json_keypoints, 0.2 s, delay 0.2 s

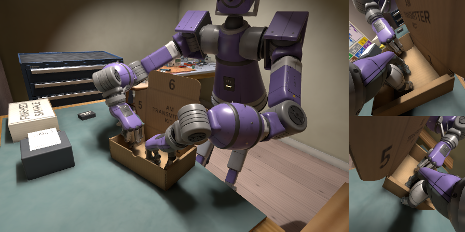R 513 -138 43, 1 -13 -99, -1 99 -13, 16, tips 16 30 124, 23 61 124, 7 60 124, -11 44 56. L 525 17 30, -8 -4 -100, -1 100 -4, 23, tips 15 -29 124, 24 -67 125, 6 -67 125, -10 -40 66. Base. Camera 917 334 419, -74 -53 -41, -60 80 5
{"right": {"points": [512.1, -121.6, 161.6, 513.4, -155.6, 45.2, 512.8, -120.0, 40.3], "thumb": [15.7, 29.5, 124.2], "index": [23.1, 60.7, 124.5], "middle": [6.6, 60.4, 123.9], "ring": [-10.5, 44.3, 56.2]}, "left": {"points": [534.7, 22.2, 149.6, 525.1, 38.6, 29.1, 525.6, -4.8, 31.0], "thumb": [14.8, -28.8, 124.2], "index": [23.9, -67.1, 125.3], "middle": [6.2, -67.4, 125.4], "ring": [-10.2, -40.2, 66.1]}, "base": [0.0, 0.0, 0.000]}

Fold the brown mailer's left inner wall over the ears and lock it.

{"right": {"points": [504.2, -126.7, 170.4, 503.6, -157.7, 52.1, 503.7, -111.0, 49.1], "thumb": [15.6, 24.0, 124.2], "index": [23.6, 68.0, 125.5], "middle": [7.2, 67.9, 124.9], "ring": [-10.6, 43.5, 58.9]}, "left": {"points": [535.0, 25.7, 139.1, 524.5, 52.5, 18.4, 525.3, -10.7, 20.8], "thumb": [14.2, -8.6, 125.3], "index": [23.9, -67.3, 125.3], "middle": [6.3, -67.7, 125.1], "ring": [-10.2, -40.2, 66.2]}, "base": [-0.1, 0.1, 0.000]}
